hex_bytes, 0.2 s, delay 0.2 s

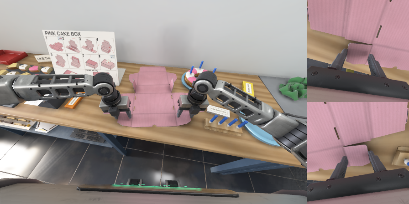R 157 442 265, -8 100 0, 100 8 2, 56. L -148 444 259, 8 100 0, 100 -8 2, 56. Base. Head 2 52. Camera 478, 0 79 62, 100 0 0

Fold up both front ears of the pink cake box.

7F98CD8A48338008028057F773F8947EA8017FC7FE800800800800800
